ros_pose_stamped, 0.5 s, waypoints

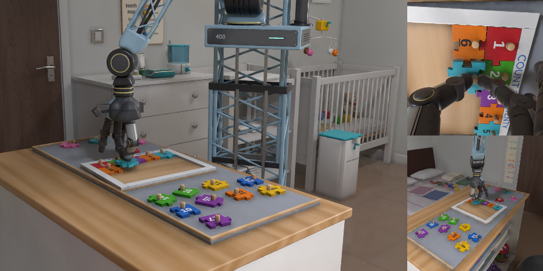R 635 -223 63, 0 0 -100, -58 -81 0, 6, tips 0 -16 175, 30 100 175, 0 14 178, -30 97 176. Base. Camera 1973 452 480, -93 -29 -24, -30 95 1
pose: {position: {x: 0.6353, y: -0.2227, z: 0.0633}, orientation: {x: -0.952, y: 0.307, z: -0.001, w: 0.001}}
gripper: {position: 0.0064}
thumb: {thumb_x: 0.0000, thumb_y: -0.0160, thumb_z: 0.1755}
index: {index_x: 0.0303, index_y: 0.0997, index_z: 0.1748}
middle: {middle_x: 0.0000, middle_y: 0.0137, middle_z: 0.1778}
ring: {ring_x: -0.0303, ring_y: 0.0974, ring_z: 0.1756}
base: {forward: 0.0000, left: 0.0000, turn_left: 0.000}

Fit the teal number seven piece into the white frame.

pose: {position: {x: 0.6358, y: -0.2216, z: 0.0503}, orientation: {x: -0.948, y: 0.317, z: 0.000, w: 0.000}}
gripper: {position: 0.0000}
thumb: {thumb_x: 0.0000, thumb_y: -0.0086, thumb_z: 0.1728}
index: {index_x: 0.0303, index_y: 0.0994, index_z: 0.1749}
middle: {middle_x: 0.0000, middle_y: 0.0019, middle_z: 0.1729}
ring: {ring_x: -0.0303, ring_y: 0.0970, ring_z: 0.1758}
base: {forward: 0.0001, left: 0.0000, turn_left: 0.000}
